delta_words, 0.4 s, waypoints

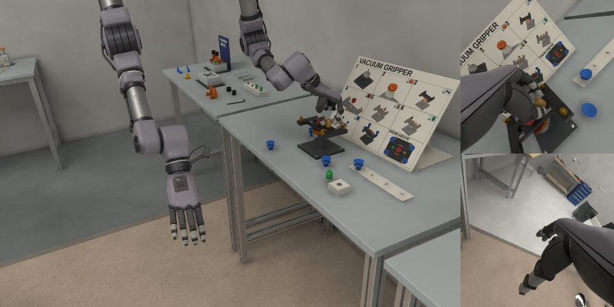R -141 597 782, 0 100 0, 23 0 -97, 96, tips 15 -12 123, 26 105 124, 5 106 125, -16 106 122, -40 102 103. L 289 515 1186, -1 100 -1, -99 -1 -16, 23, tips 15 -28 125, 22 -65 125, 5 -66 125, -11 -40 66, -27 -38 59. Base. Camera 640, -4 46 89, 100 8 0

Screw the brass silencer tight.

R right 0 tipaway 0 L up 1 near 1 tipaway 1 ccw 46 open 1t500500500i500500500m500500500r500500500l500500500 B500500500
